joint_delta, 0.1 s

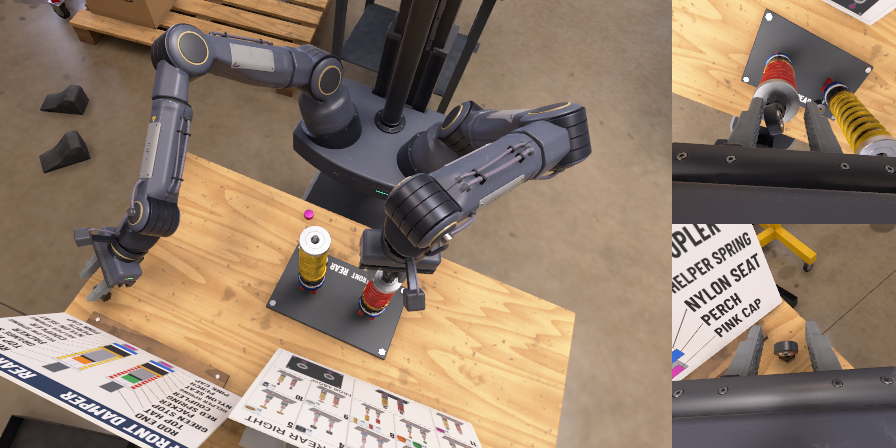R joints 24 51 32 72 -102 50 84, 715 -394 76, 61 -47 -64, -61 -80 1, 42. L joints -1 36 39 58 -39 103 51, 523 133 265, -1 0 -100, 35 -94 0, 42. Torso joints 374. Base. Camera 799 99 916, -45 -11 -89, -39 92 8

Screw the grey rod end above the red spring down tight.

R500499500501500500501500 L513481501529510488508500 B500500500
